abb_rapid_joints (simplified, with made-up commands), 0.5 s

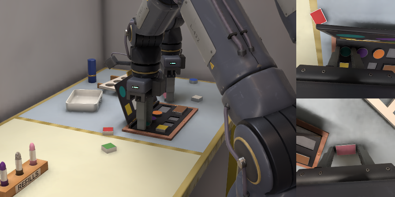R joints 5 38 -9 86 -18 54 -40, 521 -317 817, 0 0 -100, 63 -78 0, 57. L joints -40 57 -6 79 -13 57 53, 463 -93 820, 0 0 -100, 13 -99 0, 27. Torso joints 420. Camera -68 796 1259, 48 -81 -34, -86 -51 2
T_ROB_R: MoveAbsJ [4.9,37.8,-8.9,85.8,-17.7,53.7,-40.3], v10, fine, tool0;
T_ROB_R: g_MoveTo 57.3;
T_ROB_L: MoveAbsJ [-40.0,57.2,-5.7,79.0,-13.5,56.9,52.7], v10, fine, tool0;
T_ROB_L: g_MoveTo 26.7;
Set_torso [419.9];

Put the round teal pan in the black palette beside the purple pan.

T_ROB_R: MoveAbsJ [4.9,37.8,-8.8,85.7,-17.7,53.8,-40.5], v10, fine, tool0;
T_ROB_R: g_MoveTo 44.3;
T_ROB_L: MoveAbsJ [-40.0,57.1,-5.7,79.2,-13.5,56.6,52.7], v10, fine, tool0;
T_ROB_L: g_MoveTo 41.7;
